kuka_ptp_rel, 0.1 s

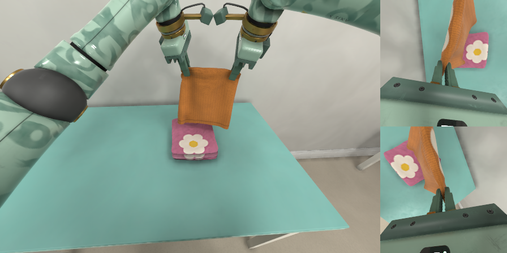R joints 136 34 -94 89 127 -104 13, 625 -166 320, 43 4 -90, 87 -27 41, 7. L joints 114 -1 -54 55 110 -121 -16, 667 -21 321, 34 -27 -90, -88 26 -41, 8. Torso joints 183. Base. Head -3 41. Camera 224 -5 461, 75 -4 -66, -6 -100 0

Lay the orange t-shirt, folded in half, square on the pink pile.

R: PTP_REL {A1 -1.62, A2 -1.60, A3 1.16, A4 -2.93, A5 -2.35, A6 1.32, A7 -3.70}
R: GRIP(5.3)
L: PTP_REL {A1 -0.25, A2 0.43, A3 0.01, A4 -0.44, A5 -2.54, A6 1.76, A7 -0.57}
L: GRIP(5.9)
